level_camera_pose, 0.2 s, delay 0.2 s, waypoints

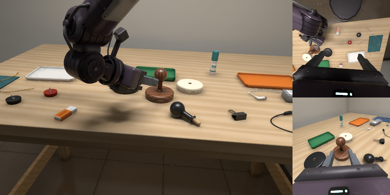R 9 233 583, 63 40 66, 72 0 -69, 46. L -214 -5 578, 0 100 0, -96 0 27, 110. Camera 308, 1 44 90, 100 -3 0
R502558396563540566572500431046 L447499395500600500404500527110

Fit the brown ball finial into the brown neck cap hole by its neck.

R498547391564541565572500430046
